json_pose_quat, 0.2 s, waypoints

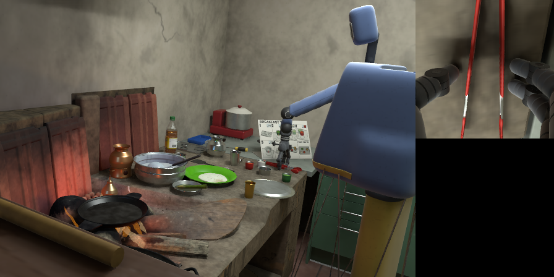R 701 -510 23, -3 -1 -100, 19 -98 0, 66, tips 0 -45 177, 15 42 178, -15 44 178. Base. Camera -563 1632 748, 66 -72 -23, -72 -69 8
{"arm": {"position": [0.701, -0.510, 0.023], "rotation": [0.002, 0.995, 0.098, -0.015], "gripper": 0.066, "thumb": [0.000, -0.045, 0.177], "index": [0.015, 0.042, 0.178], "middle": [-0.015, 0.044, 0.178]}, "base": [0.000, 0.000, 0.000]}

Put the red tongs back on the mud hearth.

{"arm": {"position": [0.701, -0.510, 0.063], "rotation": [0.001, 0.995, 0.095, -0.011], "gripper": 0.068, "thumb": [0.000, -0.047, 0.176], "index": [0.015, 0.047, 0.178], "middle": [-0.015, 0.046, 0.178]}}
